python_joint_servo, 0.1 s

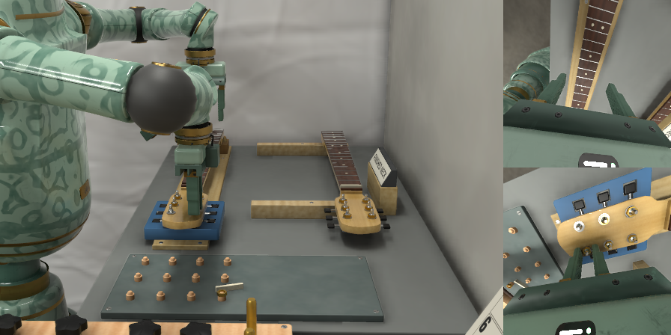R joints 89 22 -99 116 -132 99 68, 365 -47 53, 0 0 -100, 6 100 0, 20. L joints 80 76 -71 134 127 -116 6, 343 314 141, 0 0 -100, 100 0 0, 75. Torso joints 340. Base. Camera 502 -1183 469, -3 96 -29, 100 3 -1
right.servo_j([1.561, 0.387, -1.729, 2.018, -2.300, 1.729, 1.182])
right.gripper.move(0.020)
left.servo_j([1.392, 1.328, -1.239, 2.339, 2.223, -2.030, 0.101])
left.gripper.move(0.075)
torso.move(0.340)
base.move(0.000, 0.000, 0.000)

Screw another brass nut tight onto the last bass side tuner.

right.servo_j([1.628, 0.375, -1.796, 2.017, -2.225, 1.643, 0.750])
